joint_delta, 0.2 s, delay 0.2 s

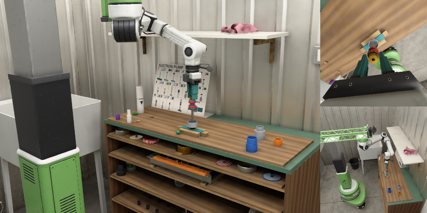R joints -37 96 115 120 -82 -66 121, 651 -101 207, 0 0 -100, -42 -91 0, 35. Torso joints 552. Base. Camera -674 -1124 607, 70 66 -26, 68 -73 -3

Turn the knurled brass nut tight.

R483463478497519465005500 T504 B500500500
